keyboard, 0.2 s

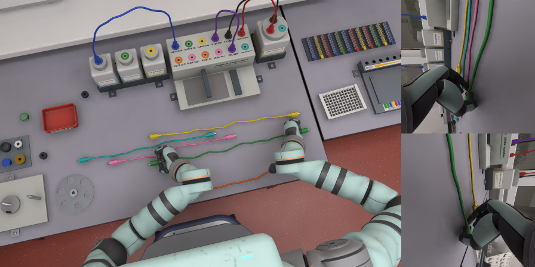R 309 1070 288, 60 79 14, -23 0 97, 0, tips 14 31 90, 15 49 91, 6 37 62. L -125 1069 192, -60 79 -13, 22 1 -98, 0, tips 15 -31 90, 15 -49 92, 5 -36 62. Base. Camera 1801, 0 97 26, 100 0 0

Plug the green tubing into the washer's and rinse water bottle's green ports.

R> r1 index 0 1 0 L> a1 r1 thumb 0 -2 0 index 1 1 0
